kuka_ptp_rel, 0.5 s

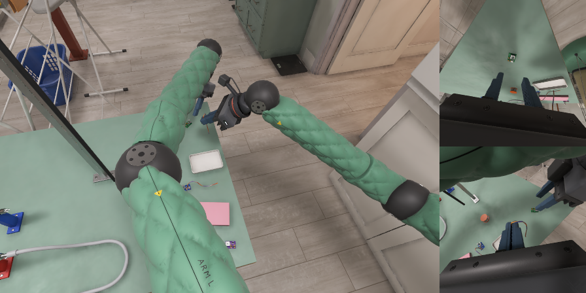R joints 52 -2 -51 83 -131 67 -2, 841 335 152, 29 70 -65, 89 -45 -9, 2. L joints 81 27 -89 50 72 -113 -23, 961 380 78, -40 39 -83, -70 -71 0, 40. Torso joints 643. Camera 367 364 702, 55 -9 -83, -14 -99 2

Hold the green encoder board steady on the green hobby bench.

R: PTP_REL {A1 0.19, A2 0.48, A3 -1.21, A4 -0.47, A5 -1.71, A6 -2.04, A7 -2.51}
R: GRIP(0.0)
L: PTP_REL {A1 -1.09, A2 -0.90, A3 -0.44, A4 -1.69, A5 -0.88, A6 0.67, A7 -0.55}
